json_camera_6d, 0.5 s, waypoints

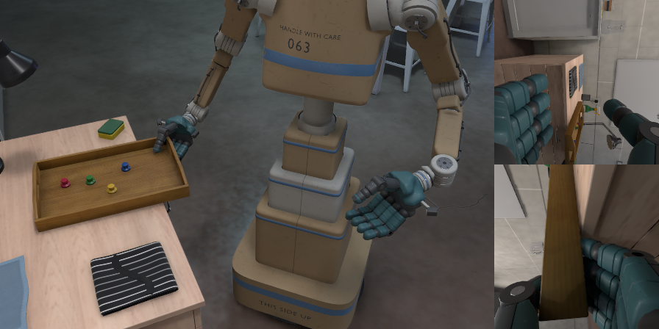R -321 -48 1759, -46 62 -63, 6 73 68, 4, tips 0 -17 179, 43 13 184, 14 13 184, -14 13 184, -43 13 184. L 309 125 1294, -89 40 -20, -18 -73 -66, 79, tips 0 54 180, 43 -51 183, 14 -51 183, -14 -51 183, -43 -51 183. Camera 1035, 0 -80 -61
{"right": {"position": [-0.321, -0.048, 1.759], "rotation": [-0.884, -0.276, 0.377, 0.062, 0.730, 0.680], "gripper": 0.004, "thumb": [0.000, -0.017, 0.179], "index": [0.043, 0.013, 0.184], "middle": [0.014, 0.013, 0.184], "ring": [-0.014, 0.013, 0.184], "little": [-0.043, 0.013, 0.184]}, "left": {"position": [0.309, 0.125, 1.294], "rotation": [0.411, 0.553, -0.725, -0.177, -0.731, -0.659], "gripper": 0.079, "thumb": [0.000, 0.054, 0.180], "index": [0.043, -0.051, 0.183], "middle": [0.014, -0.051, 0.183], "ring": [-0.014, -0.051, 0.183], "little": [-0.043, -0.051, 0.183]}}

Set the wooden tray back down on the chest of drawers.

{"right": {"position": [-0.320, -0.046, 1.759], "rotation": [-0.887, -0.283, 0.364, 0.069, 0.699, 0.712], "gripper": 0.000, "thumb": [0.000, -0.007, 0.176], "index": [0.043, -0.001, 0.179], "middle": [0.014, -0.001, 0.179], "ring": [-0.014, -0.001, 0.179], "little": [-0.043, 0.000, 0.178]}, "left": {"position": [0.309, 0.125, 1.294], "rotation": [0.411, 0.554, -0.724, -0.176, -0.731, -0.659], "gripper": 0.080, "thumb": [0.000, 0.055, 0.180], "index": [0.043, -0.051, 0.183], "middle": [0.014, -0.051, 0.183], "ring": [-0.014, -0.052, 0.183], "little": [-0.043, -0.051, 0.183]}}
